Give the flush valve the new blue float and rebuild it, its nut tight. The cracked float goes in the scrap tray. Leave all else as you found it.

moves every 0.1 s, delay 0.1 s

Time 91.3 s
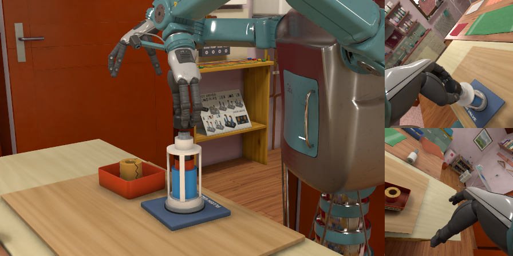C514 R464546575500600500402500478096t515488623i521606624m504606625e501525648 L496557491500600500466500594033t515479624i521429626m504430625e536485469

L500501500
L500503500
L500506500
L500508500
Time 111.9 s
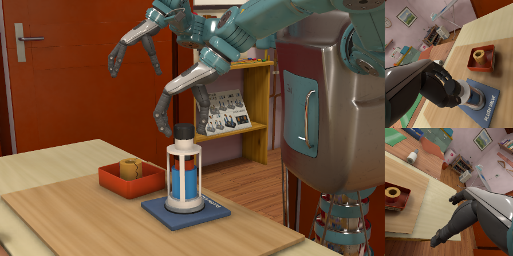C514 R463546575500600500402500478096t515488623i521606624m504606625e501525648 L496563491500600500597500523050t515486624i521420626m504421626e559491439

L499500500500444500500e461484540
L499500500500443500500
L500501499499443500500e466492543
L500501499499444500500t500498500m500501500
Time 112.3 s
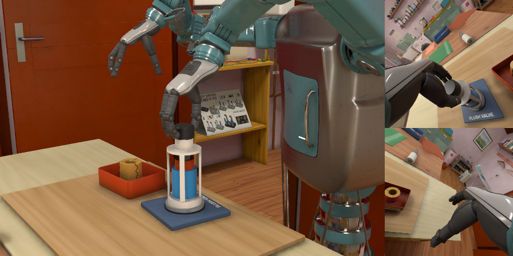C514 R463546575500600500402500478096t515488623i521606624m504606625e501525648 L495563491500600501551499586050t515486624i521420626m504421626e543486455

L500500499500444500500t500494499i500503499m500502499
L500500500500446500500t500498500i500503500m500501500e480507526
L500500500500456499500t500496500m500502500
L500500500500469500500t500501500m501500500
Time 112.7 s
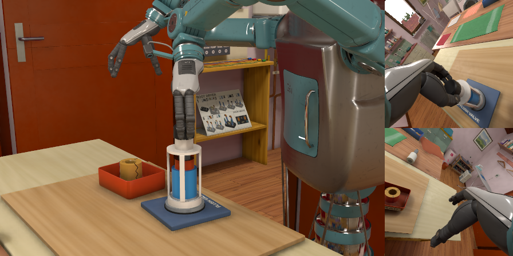C514 R463546575500600500402500478096t515488623i521606624m504606625e501525648 L496563491500600500485500599045t515483624i521423625m504422625e536488465

L500500499500484500500
L500500499t500502500
hold
Lm499500500
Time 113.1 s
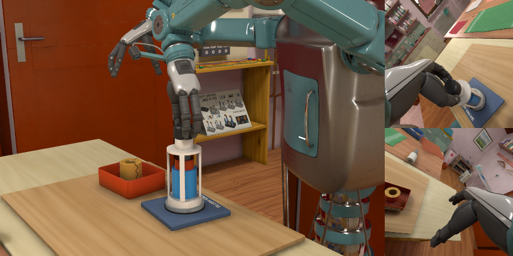C514 R463546575500600500402500478096t515488623i521606624m504606625e501525648 L496563491500600500465500594045t515483624i521423626m505423625e534490468

Lt500499500i500501500
L500500500500501500500t500495500i500505500m500505500
L500500500500502500500i500506500
L500500500500509500500t500496500i500506500m500505500
L500500500500519500500t500501500i500501500m500505500
L500500500500532500500m500505500e510491491
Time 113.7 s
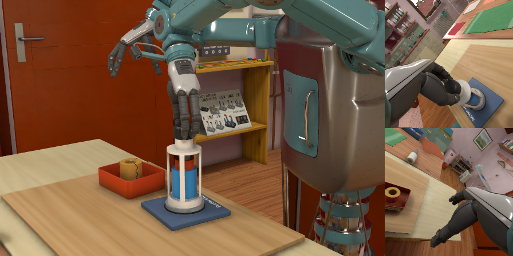C514 R463546575500600500402500478096t515488623i521606624m504606625e501525648 L496563491500600500470500596038t515480624i521428626m504427625e534489467

L500500501500544500500t500490498i500508498m500502499
L500500501500551500500t502474494i500517496m500505498
L500500501501553500500t503462487i499525492m500510496
L501500500501553500500t503462486i499526491m500512496e529499464
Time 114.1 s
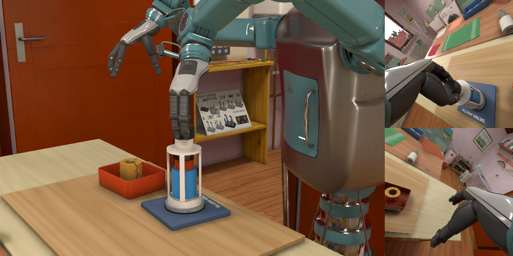C514 R463546575500600500402500478096t515488623i521606624m504606625e501525648 L495563491500600500527500596035t516479624i521429625m504429625e540486460

L501500500500553500500t504461485i499527490m501514495
L501500500500554500500t504462486i499526491m501513496
L501500500501554500500t503465487i498525492m501512496e539516459
L501500500501552500500t503468489i497522493m500511496
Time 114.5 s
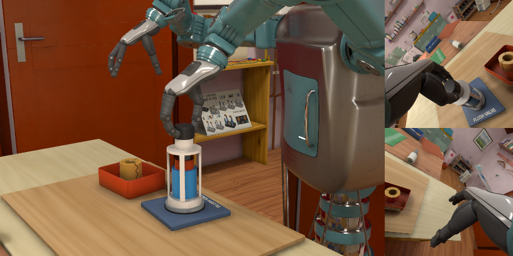C514 R463546575500600500402500478096t515488623i521606624m504606625e501525648 L496563492501600500591499541033t515478624i523430625m504429625e556490441

L501500500500550500500t503472491i498519494m500510497
L501500499500547500500t503477494i499517496m500508498e526517479
L501500499500544500500t502478494i499516496
L500500499500541500500
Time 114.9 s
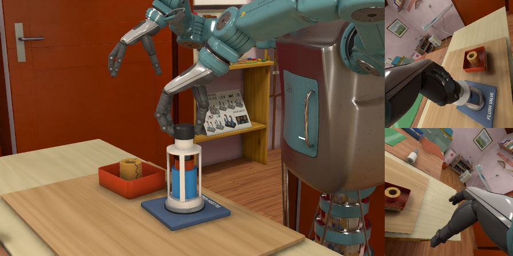C514 R463546575500600500402500478096t515488623i521606624m504606625e501525648 L496563492500600500598500480033t515478624i522430626m504429625e566496432

L500500499500540500500t503467489i499524492m501512496e501528490
L500500499500541500500t504462485i499527490m501514495e494540490
L500501499500543500500t504460484i499529490m501515495e488538496
L500501499500546500500
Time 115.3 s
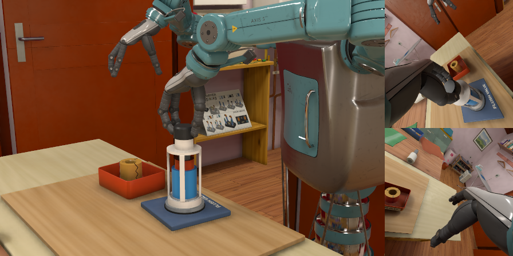C514 R464546575500600500402500478096t515488623i521606624m504606625e501525648 L496563492501600500570500429033t515478624i522430626m504429625e567507428

L500501499500550500500
L500502499500553500500
L500502499500553500500t505462485i496526490e461507523
L499502500500547500500t505463486i496525491m500514495
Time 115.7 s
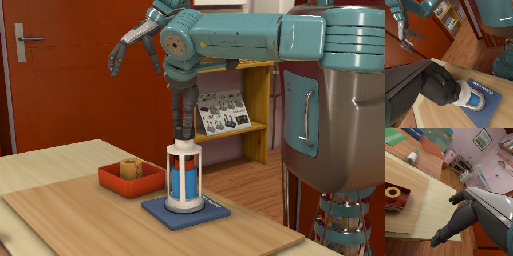C514 R464546575500600500402500478096t515488623i521606624m504606625e501525648 L496563491500600501509501400032t515478624i524431626m505429625e557515432

L499502500499539501500t505465487i497525491
L499502500499529501500t503465488i499524492m500512496
L499502500499522500500t502466488e484497515
L499502500499518500500
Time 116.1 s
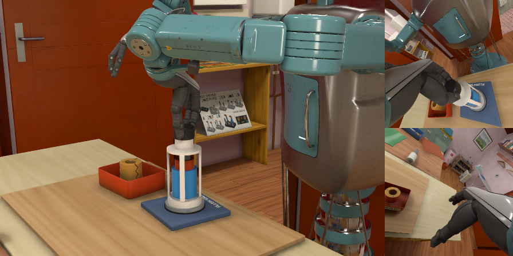C514 R464546575500600500402500478096t515488623i521606624m504606625e501525648 L496563491500600501451501413033t517478624i520430626m504430625e543516442

L499502500498517500500
L499502500499516500500e489496512
L499502500499516500500t501467488m501511496
L499502500499515500500
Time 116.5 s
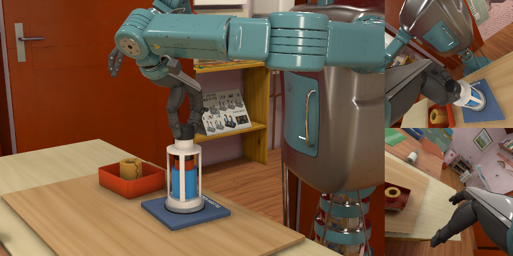C514 R464546575500600500402500478096t515488623i521606624m504606625e501525648 L496563491500600501434501425032t517478624i520430626m504430625e540516445

L499502500499515500500
L499502500499516500500t500466488
L499502500498516500500
L499502500498516500500
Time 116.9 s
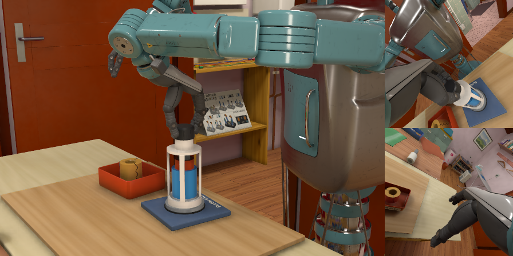C514 R464546575500600500402500478096t515488623i521606624m504606625e501525648 L496563491500600502418501443033t517478624i520430626m504430625e536516450

L499502500499516500500
L499501500499516500500e494495510
L499502500499515501500t498465488
L499502500499512501500e495492508
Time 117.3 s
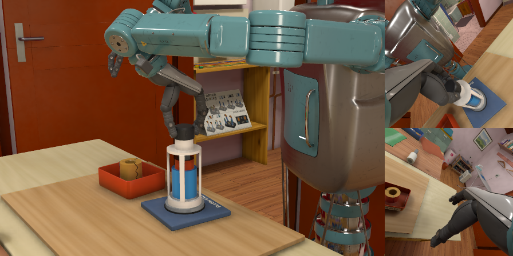C514 R464546575500600500402500478096t515488623i521606624m504606625e501525648 L496563491500600501407501462033t518478624i520430626m504431625e533515454

L500500500500500500500e500500500
hold
hold
hold
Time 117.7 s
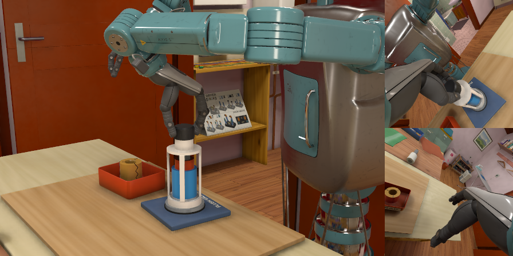C514 R464546575500600500402500478096t515488623i521606624m504606625e501525648 L496563491500600502407501464033t517478624i520430626m504430625e533515454

Lt497465488
hold
L499500501499505500500
L499500501498511500500e496490509
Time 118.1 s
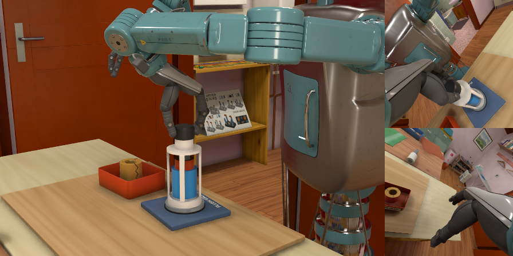C514 R464546575500600500402500478096t515488623i521606624m504606625e501525648 L496563491500600502407501464033t517478624i520430626m503430625e533515454

L500500501498511500500
Lt495466488
hold
L500500500500502500500
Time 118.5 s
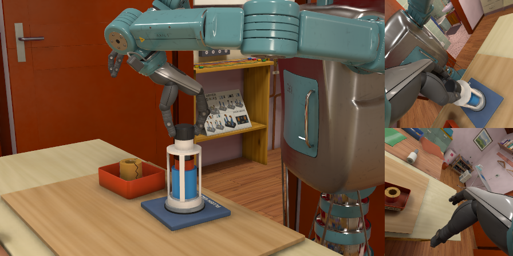C514 R463546575500600500402500478096t515488623i521606624m504606625e501525648 L496563491500600500403500474033t518478624i519430626m503431625e532512456

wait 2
L499500500500500500500t496476493i501518495m501508497
L499500500500498500500t498493499i500505499m500502499
L499500500500496500500t500501500i500499500m500499500
L500500500500495500500t500501500i499499500m500499500
